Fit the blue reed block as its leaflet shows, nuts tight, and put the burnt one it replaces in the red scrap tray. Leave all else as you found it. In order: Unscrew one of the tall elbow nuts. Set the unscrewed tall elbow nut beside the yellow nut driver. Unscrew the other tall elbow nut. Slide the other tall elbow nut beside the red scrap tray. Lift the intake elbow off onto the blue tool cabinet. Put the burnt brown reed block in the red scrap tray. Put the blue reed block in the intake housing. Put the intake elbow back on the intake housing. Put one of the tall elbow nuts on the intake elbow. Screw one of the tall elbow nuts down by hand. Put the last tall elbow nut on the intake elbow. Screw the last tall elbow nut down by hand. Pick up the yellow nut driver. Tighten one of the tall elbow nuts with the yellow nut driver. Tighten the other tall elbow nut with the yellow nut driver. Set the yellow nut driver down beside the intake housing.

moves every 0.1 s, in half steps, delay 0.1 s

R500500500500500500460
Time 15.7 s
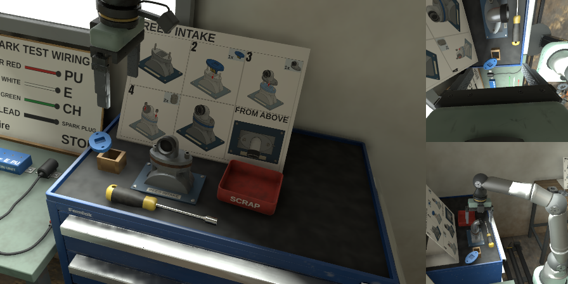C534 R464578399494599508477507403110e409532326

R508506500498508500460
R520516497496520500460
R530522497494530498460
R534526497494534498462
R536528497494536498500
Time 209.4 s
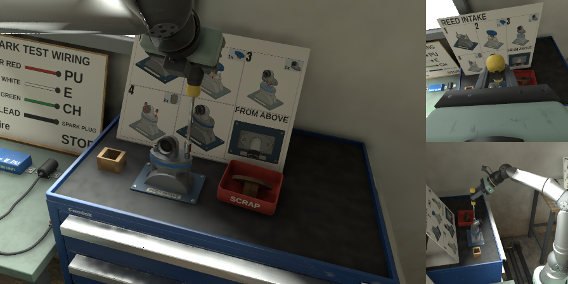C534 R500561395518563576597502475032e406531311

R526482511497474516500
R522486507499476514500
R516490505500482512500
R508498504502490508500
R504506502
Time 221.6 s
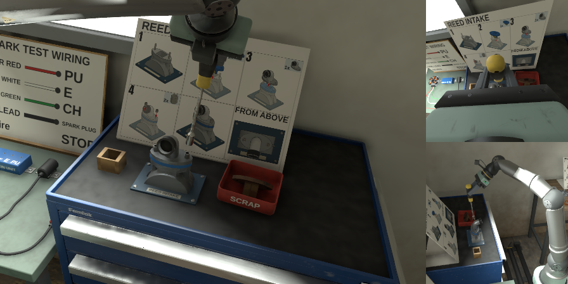C534 R505557398502567574598512486032e420534323

R504502498502488504500
R502508500
hold
hold
hold
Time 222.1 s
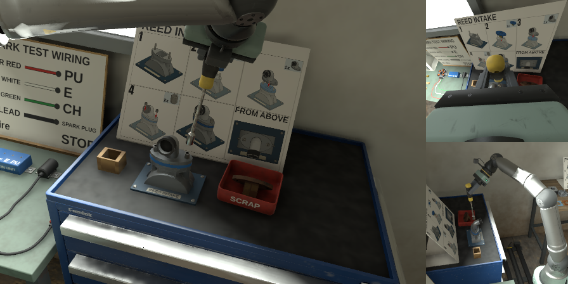C534 R506558398492565576599516497032e426536326

hold
hold
R500512502
R500522502
R500522502
R500520500
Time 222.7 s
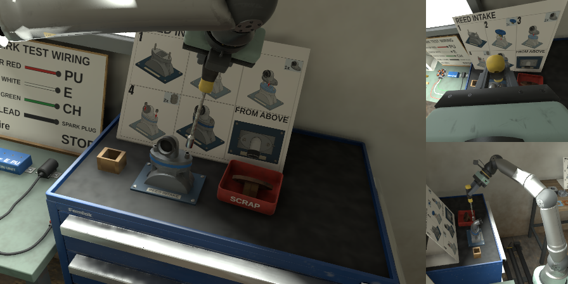C534 R506560398492565576599516496032e426536326

R500514500
R500510500
R496504500
R494504498
R488504496500500498500
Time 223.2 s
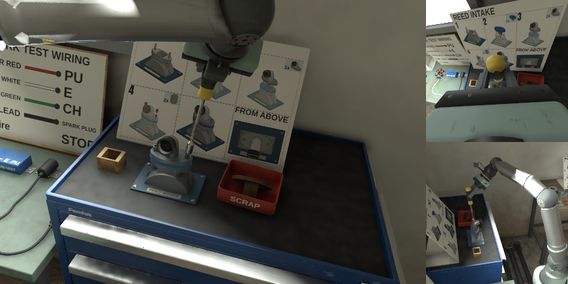C534 R506563398493565576599515496032e424535325

R484504495500500498500
R482506493500504496500
R482506493502510494500
R484508495500518494500
R488510496500522496500
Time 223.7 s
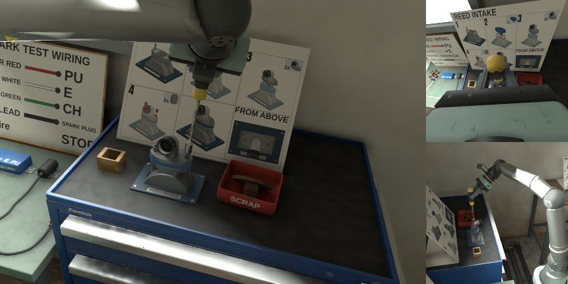C534 R502563396500563578599509492032e417533320

R490510496500522496500
R490512498500522496500
R490512500498522496500
R490514500498520494500
R492514500498512498500
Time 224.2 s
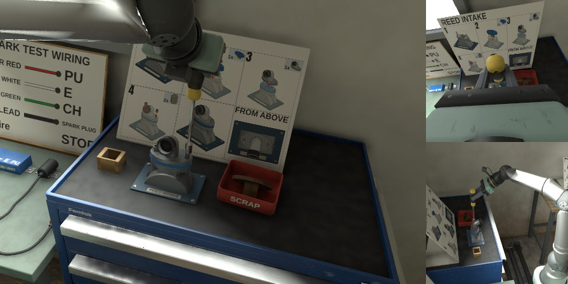C534 R499563395524560576595500470032e404530309

R498514502498504502500
hold
hold
R500502502
R502492504
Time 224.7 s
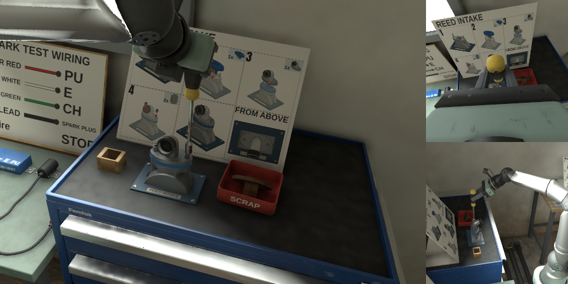C534 R499563395528560575594499466032e403530308

R508486506496490506500
R514484507496482508500
R518488509494476512500
R518486509496474512500
R520488507498472512500
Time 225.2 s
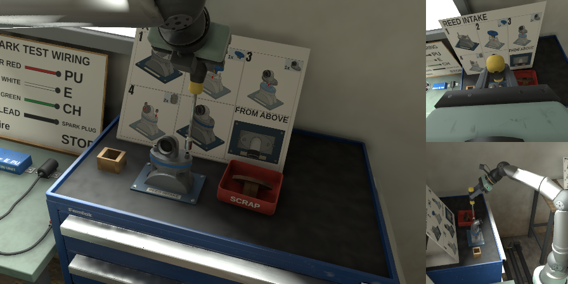C534 R501560397514565575597505478032e411531316

R518488505501472514500
R514490505500478512500
R510494504500482508500
R506500502
R504508500
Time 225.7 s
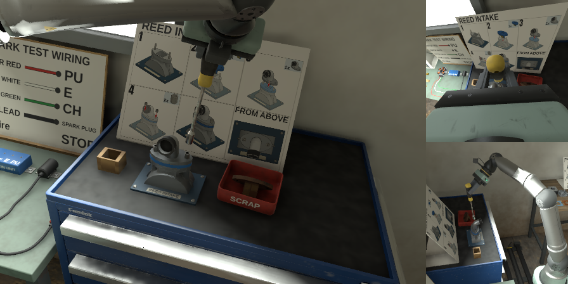C534 R505557398489566575599516500032e427536327

hold
hold
hold
hold
hold
R500510500
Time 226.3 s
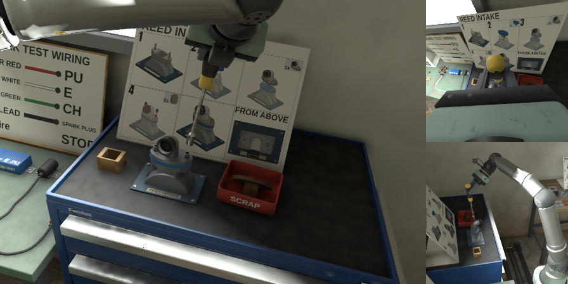C534 R506558398488566575599516501032e428537327

R500522498
R500524496
R498520496
R500514500
R500510500
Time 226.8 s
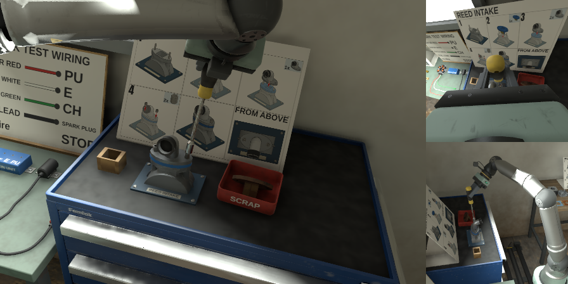C534 R506563398489565575599516501032e427536327

R498506498
R492504496
R488504496500498500500
R484506495500500498500
R484504493502506494500
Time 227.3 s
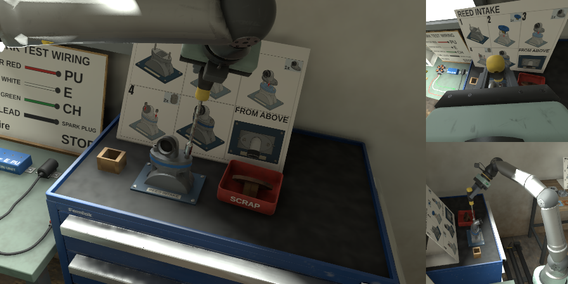C534 R504564397489564576599514502032e425535326

R482498489502510492500
R486500491502516494500
R490500492502522496500
R492502494500526498500
R492504494500526496500
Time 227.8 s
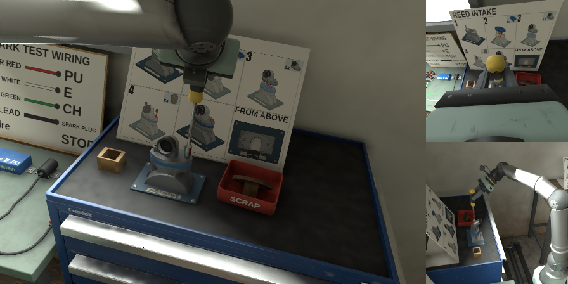C534 R501564395505562578599505489032e414532318

R492504494500526494500
R492504496500526494500
R496506498500518498500
hold
hold
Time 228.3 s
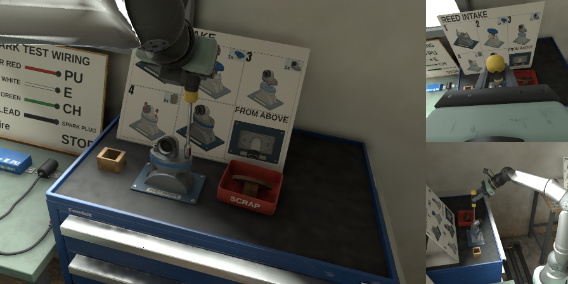C534 R498564394521560577596500473032e405530309

R504508498498518502500
R504508498498532502500
R504510498498538502500
R506510498498538502500
R506510498498536502500
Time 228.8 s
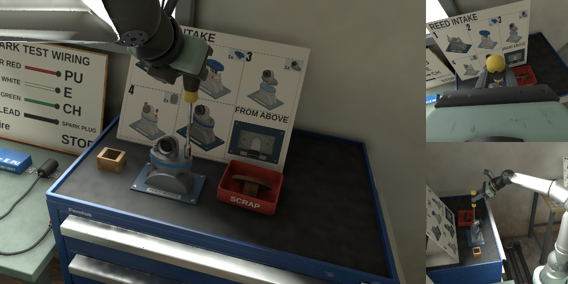C534 R498564394536560572590500456032e401530306

R506510498498536504500
R506510498498538504500
R506510498498540502500
R504510496498540502500
R506510496498538504500
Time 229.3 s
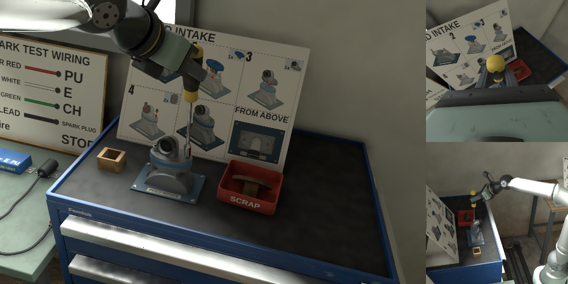C534 R499564394555560558573500432032e396530304

R506510496498538504500
R506510496498540504500
R504510494498540504500
R504510494500540504500
R504510494500542504500
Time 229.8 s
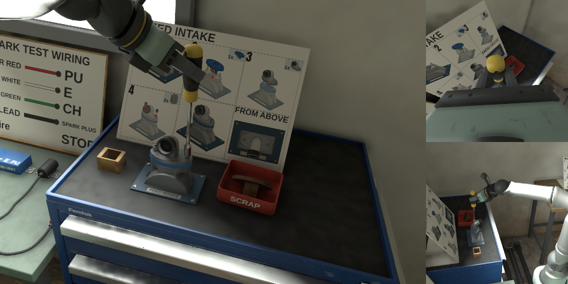C534 R499564394569560541551500414032e394530306

R506510494500540504500
R506510494500528504500
hold
hold
R504508496498504502500
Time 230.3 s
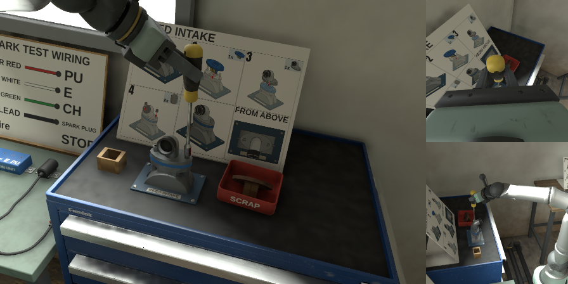C534 R499564394575560529536500407032e396530309

R502504496500498502500
R502496496498498502500
R502486498498498502500
R504466502496496502500
R504448508496494500500
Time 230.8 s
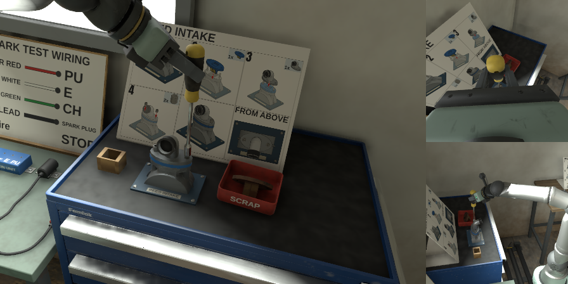C534 R500561394572562531539500408032e396530309

R503468528492484504500
R504492546488472506500
R500498548488468506500
R494500544488468506500
R489500540490466506500
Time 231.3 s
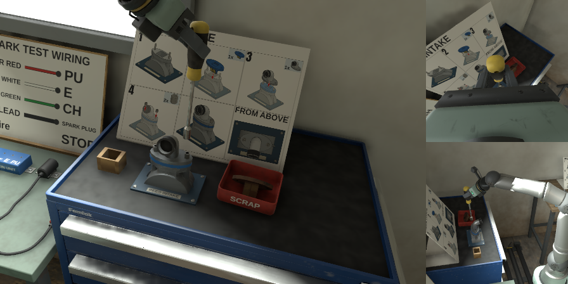C534 R500556405560569540560494420032e405531315

R487500534492464504500
R483498527494464502500
R479500521494466502500
R474498513496466502500
R472498507496464502500
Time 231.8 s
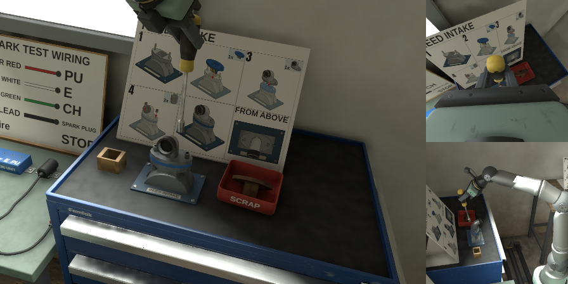C534 R495556412544573552581492442032e408531317

R470496499498464500500
R468498497500464498500
R466498491502464498500
R466498487502466498500
R463496483504466498500
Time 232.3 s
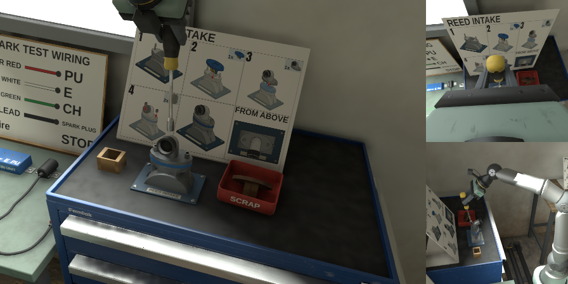C534 R486556411525573563596491473032e406531315

R463496479506464496500
R463496473506464494500
R463496471508466494500
R467496471510470494500
R473500473510474496500
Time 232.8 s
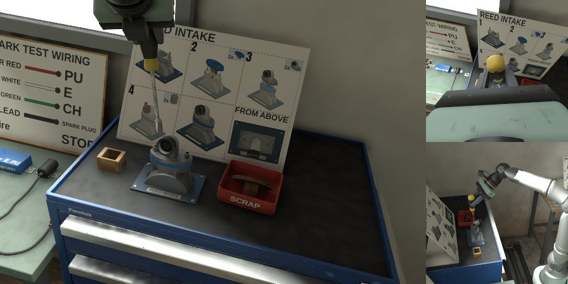C534 R476555404506568573599486505032e400530310

R485512483506484498500
R496522494
R502518498
hold
R500500500
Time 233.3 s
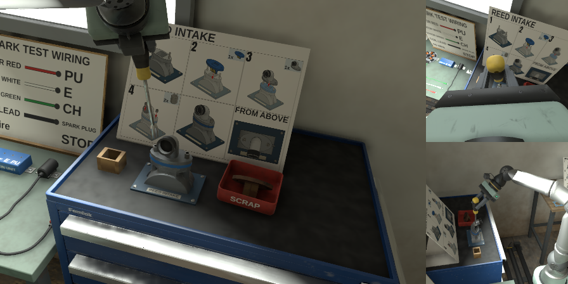C534 R474558401500565576598484514032e398530308

hold
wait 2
R500510500
R500520500
R500522500
R500520500
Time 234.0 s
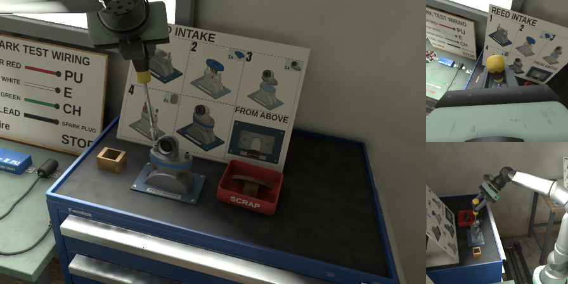C534 R474560401500565576598484514032e398530308

R500516500
R500510498
R504504498498500500500
R508504498
R514502497500500502500
